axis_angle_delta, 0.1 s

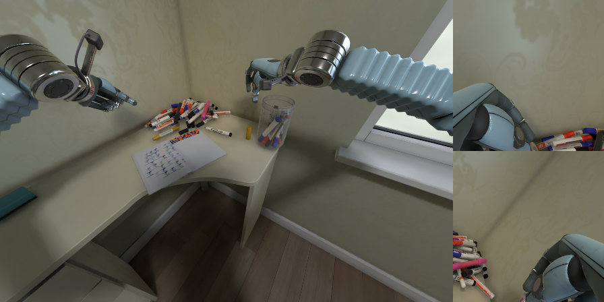R 695 -203 195, 30 3 -95, 95 13 30, 14, tips 17 62 127, 16 114 127, 7 69 81, -9 63 71, -20 61 62. L 732 185 189, 38 -61 -70, -79 -60 10, 12, tips 17 -63 127, 16 -113 127, 6 -70 81, -10 -63 72, -21 -61 62. Camera 219 -17 384, 74 -15 -66, -21 -98 0

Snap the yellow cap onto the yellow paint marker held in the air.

right position: 0.4 0.3 -1.3; rotation: -0.83 0.51 -0.22 9.2; gripper: 1.2; thumb: -0.1 0.1 -0.1; index: 0.0 0.1 0.0; middle: 0.0 -0.1 0.1; ring: 0.0 0.0 0.0; little: 0.1 0.0 0.1
left position: 2.1 -0.9 -2.6; rotation: 0.95 0.26 -0.15 3.4; gripper: 1.1; thumb: -0.1 -0.1 0.0; index: 0.0 -0.1 0.0; middle: 0.0 0.1 0.0; ring: 0.1 0.0 0.0; little: 0.0 0.0 0.0
